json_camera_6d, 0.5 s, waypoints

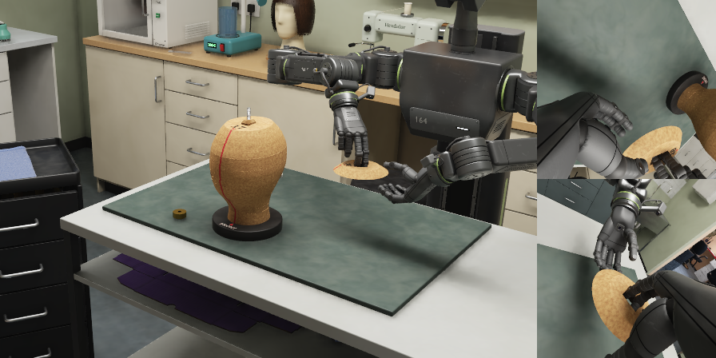R 191 -41 1655, -1 94 33, 24 32 -92, 72, tips 13 -11 103, 21 81 106, 4 67 105, -8 33 55, -18 33 50. L 248 -3 1577, -69 -32 65, 12 -93 -34, 37, tips 13 -14 105, 18 -64 105, 4 -64 106, -11 -64 102, -23 -64 91. Base. Camera 1591, 2 -93 -36
{"right": {"position": [0.191, -0.041, 1.655], "rotation": [0.971, -0.067, 0.230, 0.239, 0.323, -0.916], "gripper": 0.072, "thumb": [0.013, -0.011, 0.103], "index": [0.021, 0.081, 0.106], "middle": [0.004, 0.067, 0.105], "ring": [-0.008, 0.033, 0.055], "little": [-0.018, 0.033, 0.050]}, "left": {"position": [0.248, -0.003, 1.577], "rotation": [-0.714, 0.160, -0.682, 0.116, -0.933, -0.342], "gripper": 0.037, "thumb": [0.013, -0.014, 0.105], "index": [0.018, -0.064, 0.105], "middle": [0.004, -0.064, 0.106], "ring": [-0.011, -0.064, 0.102], "little": [-0.023, -0.064, 0.091]}, "base": [0.000, 0.000, 0.000]}

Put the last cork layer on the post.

{"right": {"position": [0.191, -0.042, 1.654], "rotation": [0.971, -0.067, 0.229, 0.239, 0.323, -0.916], "gripper": 0.073, "thumb": [0.013, -0.011, 0.103], "index": [0.024, 0.088, 0.104], "middle": [0.003, 0.062, 0.104], "ring": [-0.009, 0.033, 0.055], "little": [-0.018, 0.032, 0.050]}, "left": {"position": [0.222, -0.014, 1.601], "rotation": [-0.713, 0.153, -0.684, 0.119, -0.935, -0.333], "gripper": 0.018, "thumb": [0.013, -0.024, 0.105], "index": [0.018, -0.054, 0.105], "middle": [0.004, -0.052, 0.106], "ring": [-0.011, -0.054, 0.102], "little": [-0.023, -0.054, 0.091]}, "base": [0.000, 0.000, 0.000]}
